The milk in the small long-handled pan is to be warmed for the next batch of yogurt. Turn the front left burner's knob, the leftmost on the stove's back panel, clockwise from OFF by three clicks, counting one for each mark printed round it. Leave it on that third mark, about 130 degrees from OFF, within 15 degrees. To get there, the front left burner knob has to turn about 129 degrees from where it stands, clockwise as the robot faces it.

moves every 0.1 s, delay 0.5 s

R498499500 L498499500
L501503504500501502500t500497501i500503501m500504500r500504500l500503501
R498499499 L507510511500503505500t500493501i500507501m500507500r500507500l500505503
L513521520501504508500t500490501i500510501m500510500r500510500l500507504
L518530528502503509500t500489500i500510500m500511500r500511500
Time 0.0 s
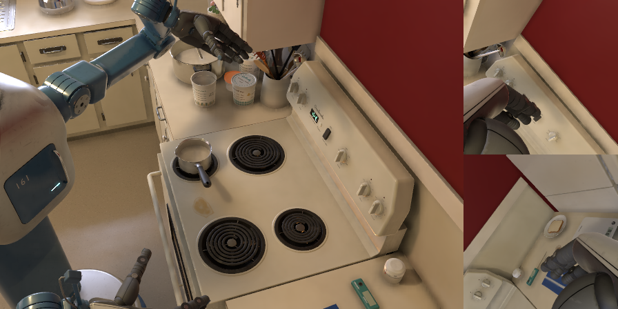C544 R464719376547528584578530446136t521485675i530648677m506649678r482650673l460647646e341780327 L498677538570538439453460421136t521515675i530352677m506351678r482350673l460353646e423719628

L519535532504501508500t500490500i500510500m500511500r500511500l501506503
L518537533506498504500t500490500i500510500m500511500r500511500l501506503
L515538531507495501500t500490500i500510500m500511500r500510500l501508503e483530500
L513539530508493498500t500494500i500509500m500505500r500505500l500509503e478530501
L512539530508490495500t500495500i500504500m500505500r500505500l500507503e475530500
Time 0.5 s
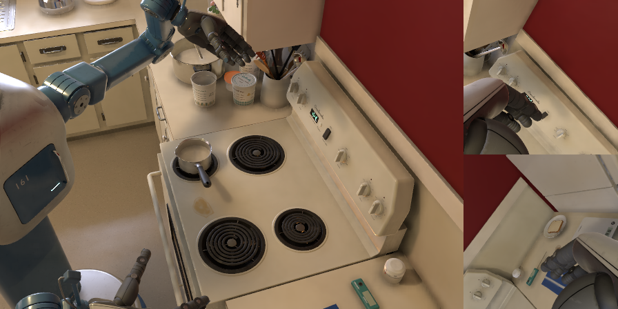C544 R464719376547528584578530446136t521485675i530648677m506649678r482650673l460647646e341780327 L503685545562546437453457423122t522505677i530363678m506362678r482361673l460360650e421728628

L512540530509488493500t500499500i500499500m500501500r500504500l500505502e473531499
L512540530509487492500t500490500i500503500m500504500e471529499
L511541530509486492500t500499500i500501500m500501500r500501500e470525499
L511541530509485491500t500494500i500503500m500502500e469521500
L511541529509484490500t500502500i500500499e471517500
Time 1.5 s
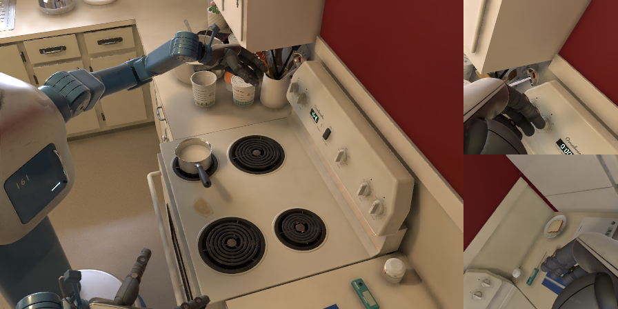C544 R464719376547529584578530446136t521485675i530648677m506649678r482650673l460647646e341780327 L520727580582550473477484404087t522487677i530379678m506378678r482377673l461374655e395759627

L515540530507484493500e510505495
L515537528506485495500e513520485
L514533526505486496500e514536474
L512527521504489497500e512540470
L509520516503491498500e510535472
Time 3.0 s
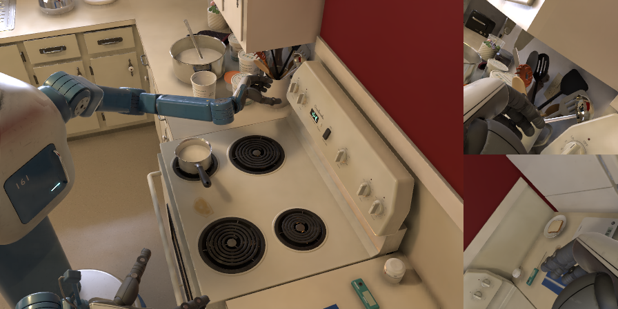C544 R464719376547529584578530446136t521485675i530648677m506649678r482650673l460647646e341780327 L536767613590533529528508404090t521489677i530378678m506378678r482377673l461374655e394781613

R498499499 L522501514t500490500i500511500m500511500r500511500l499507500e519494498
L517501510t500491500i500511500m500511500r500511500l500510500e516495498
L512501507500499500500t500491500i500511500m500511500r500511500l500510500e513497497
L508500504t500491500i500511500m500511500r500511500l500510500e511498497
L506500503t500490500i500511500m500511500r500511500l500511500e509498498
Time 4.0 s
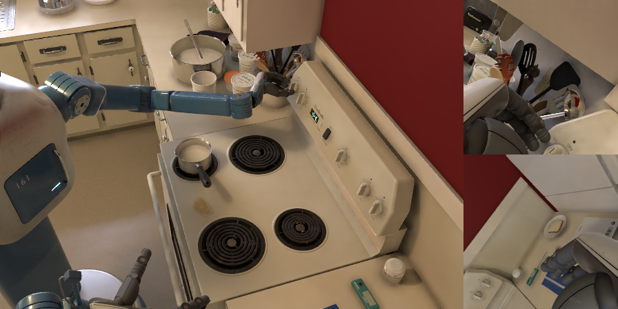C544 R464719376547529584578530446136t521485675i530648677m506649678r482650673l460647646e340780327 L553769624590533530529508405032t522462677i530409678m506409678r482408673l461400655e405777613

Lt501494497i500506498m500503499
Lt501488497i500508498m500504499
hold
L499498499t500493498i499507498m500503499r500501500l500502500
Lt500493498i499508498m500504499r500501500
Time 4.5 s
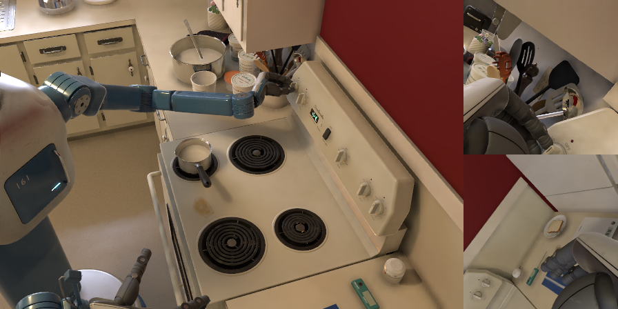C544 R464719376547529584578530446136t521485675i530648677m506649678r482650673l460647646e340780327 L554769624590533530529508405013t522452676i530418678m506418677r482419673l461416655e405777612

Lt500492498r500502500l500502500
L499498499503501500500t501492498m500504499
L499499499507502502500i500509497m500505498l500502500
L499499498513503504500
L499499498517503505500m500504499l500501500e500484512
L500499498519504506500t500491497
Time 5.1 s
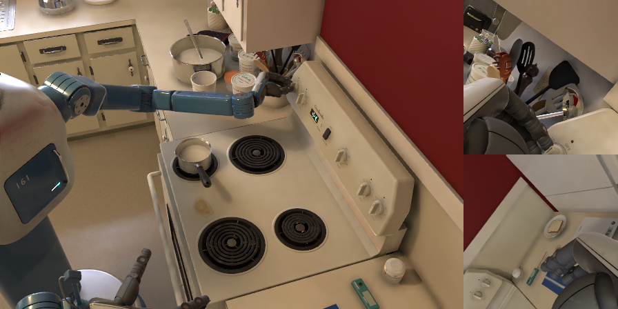C544 R464719376547528584578530446136t521485675i530648677m506649678r482650673l460647646e340780327 L554769624590533530529508405005t522446675i530420678m506420678r482424673l461422655e405777612

L500499498519504506500
L499499498519505506500e500480513
L499499499520505506500
L499499499520504506500
L499500499519504506500
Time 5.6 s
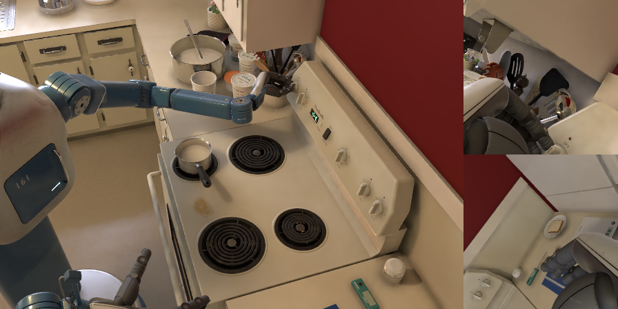C544 R464719376547528584578530446136t521485675i530648677m506649678r482650673l460647646e340780327 L554769624589532534524531408004t522446675i530420678m505421678r482425673l461423655e404771617

L499500499519504506500e502478511
L499500499519504506500
L499500500519504506500
L499500500519504506500
L499500500519504506500e503477509
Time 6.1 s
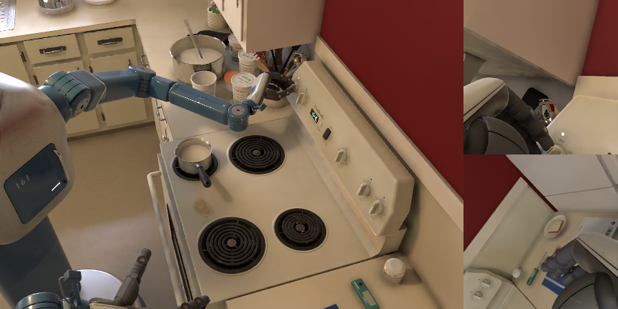C544 R464719376547528584578530446136t521485675i530648677m506649678r482650673l460647646e340780327 L554769624588529538512563423004t522447675i530420678m505422678r482425673l461423655e403761624

L498500501519504506500
L498499501519504506500
L498499501519504506500
L498499501519504506500e505478506
L498499502519504506500
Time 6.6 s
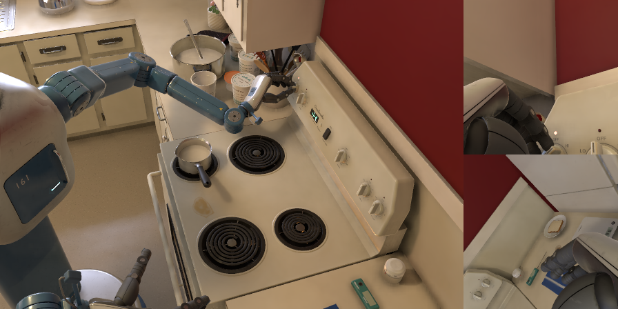C544 R464719376547528584578530446136t521485675i530648677m506649678r482650673l460647646e340780327 L554769623588525541500586448004t522447675i530421678m505422678r482425673l461423655e403750629

L498499502519504506500
L498499502519504506500
L498499502519504506500e492498503
L498499502519504506500e484510502
L498499502518504506500e481516501
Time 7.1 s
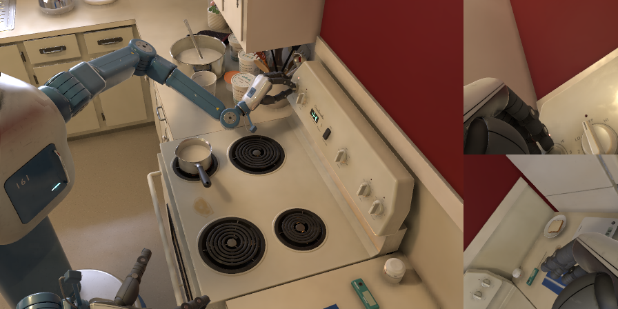C544 R464719376547528584578530446136t521485675i530648677m506649678r482650673l460647646e341780327 L554770623588521543487597481004t523447675i530421678m505422678r482425673l461423655e403739633

L498499502519504506500e481516500
L498499502519504505500t498490497m501501499e482516499
L498499502519505505500e483514499
L498498503518505506500e485513499
L498498503518505506500e485511499
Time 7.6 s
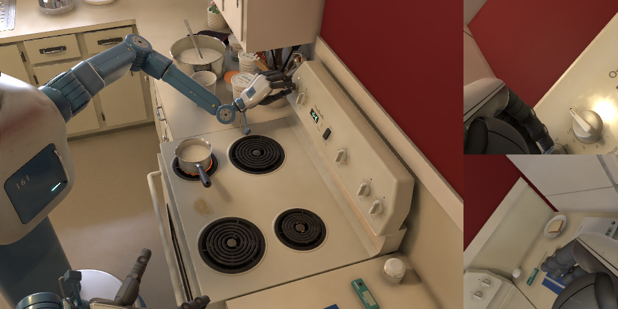C544 R464719376547528584578530446136t521485675i530648677m506649678r482650673l460647646e341780327 L554770623589516543475596515004t523447675i530421678m505423678r482425673l461423655e397739635

L498498503518504505500e488508499
L498497503517504505500e492503500
L498497502515504504500e495499501
L499497502511503503500e498498501
L499496502507502502500
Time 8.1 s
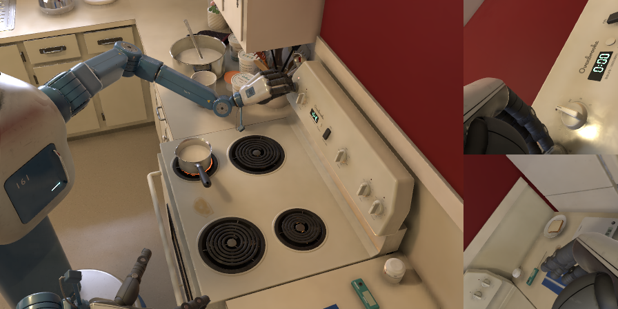C544 R464719376547528584578530446136t521485675i530648677m506649678r482650673l460647646e340780327 L554771623590512542467581548005t523447675i530421678m506422677r482425673l461423655e387746635

hold
L499496502
hold
Lt498491497
L498496502t499496499i499504499m500501500e501506498
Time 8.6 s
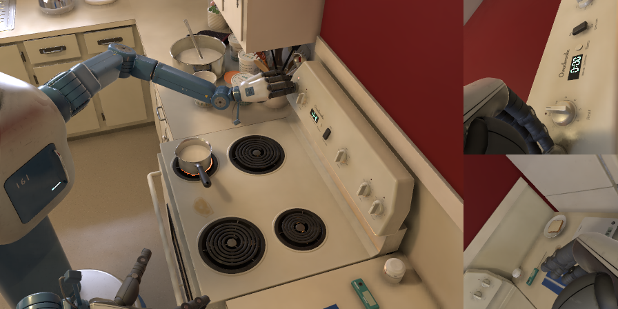C544 R464719376547528584578530446136t521485675i530648677m506649678r482650673l460647646e340780327 L554771623592509539465565567004t523447675i530421678m506422677r482425673l461423655e383746635

L497495501t500501500i500499500m500499500e498510497
L496495501r500499500l500499500e497512496
L496495500t500501500e497511496
L492495498t500501500i500499500m500499500r500498500l500498500e494509497
L486495496t500501500i500498500m500498500r500497500l500498500
L477491493t500505500i500494500m500494500r500494500l500494500
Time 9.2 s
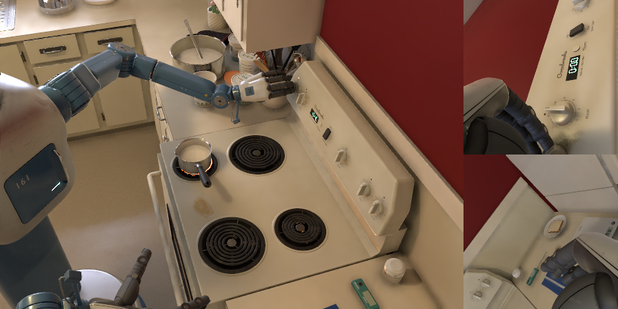C544 R465719376547529584578530446136t521485675i530648677m506649678r482650673l460647646e340780327 L554771623592509539465564568006t523447675i530420678m506421678r482425673l461423655e382748635

L468487489t499510501i500490500m500489500r500490500l501491500e467518494
L461482487t499513501i500488500m500487500r500486500l501488500e458524490
L457478486t499514501i500488500m500487500r500482500l500486500
L458476486t499513500i499489500m499488500r500484500l501487500e459515489
L463477488t499513500i499489500m499489500r500487500l500486500e463520485
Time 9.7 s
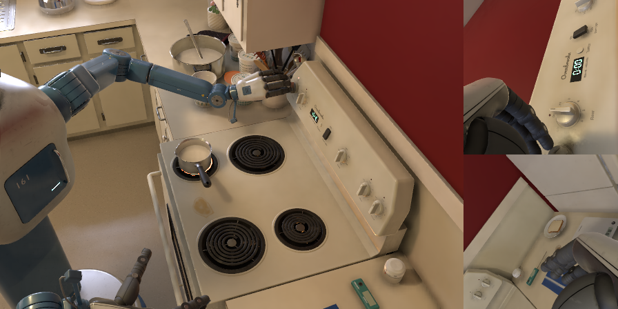C544 R465719376547529584578530446136t521485675i530648677m506649678r482650673l460647646e340780327 L549769622592509539465565568011t523450675i530417678m506418677r482422673l461420655e375752634

L471480491t500510500i500491500m500491500r500490500l499486500e472517487
L479484493t500505500e482507493
L487490495t500501500
Ll500498500
hold
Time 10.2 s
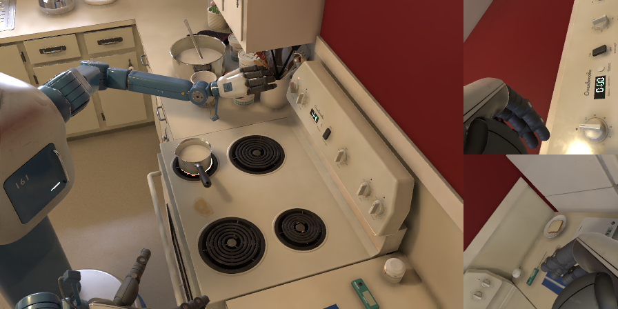C544 R464718376547528584578530446136t521485675i530648677m506649678r482650673l460647646e340780327 L529760615591509540464564568050t521470676i530399678m506398677r482398673l462400655e352763627

L499499500
hold
hold
hold
L497497499
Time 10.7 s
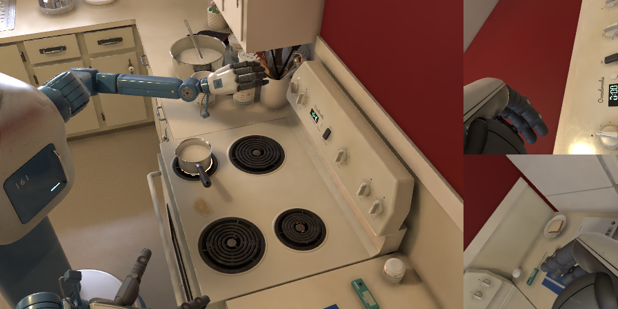C544 R465719376547529584578530446136t521485675i530648677m506649678r482650673l460647646e341780327 L523756613592509539465565568060t521474676i530393678m506393677r482392673l461389655e346765625

L497496499
hold
hold
hold
hold
hold
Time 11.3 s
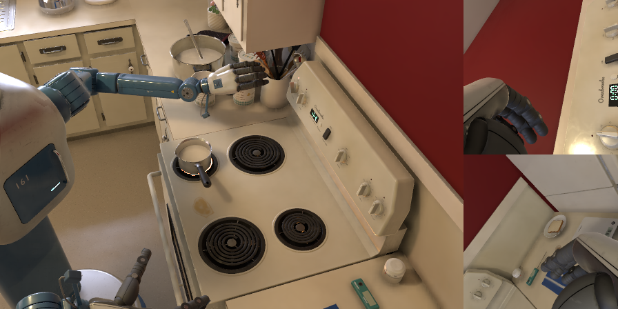C544 R464719376547529584578530446136t521485675i530648677m506649678r482650673l460647646e341780327 L523755613592509539465565568060t521474676i530393678m506393677r482392673l461389655e346765625

hold
hold
hold
hold
hold
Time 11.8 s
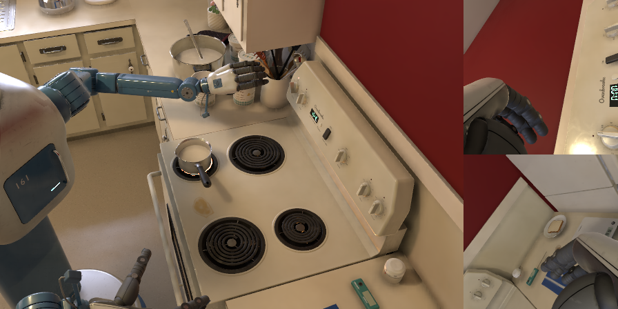C544 R464719376547529584578530446136t521485675i530648677m506649678r482650673l460647646e341780327 L523755613592509539465565568060t521474676i530393678m506393677r482392673l461389655e346765625

hold
hold
hold
hold
hold
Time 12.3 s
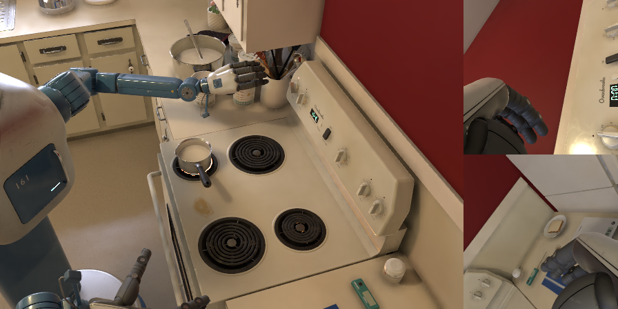C544 R464719376547529584578530446136t521485675i530648677m506649678r482650673l460647646e341780327 L523755613592509539465565568060t521474676i530393678m506393677r482392673l461389655e346765625

done
